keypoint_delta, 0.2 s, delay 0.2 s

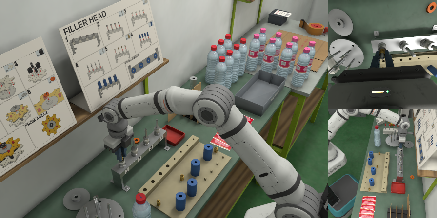R -172 929 867, 1 100 0, 60 -1 80, 14. Base. Camera 1084, -1 63 78, 100 1 0

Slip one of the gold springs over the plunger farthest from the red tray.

R501504500489499487508499513
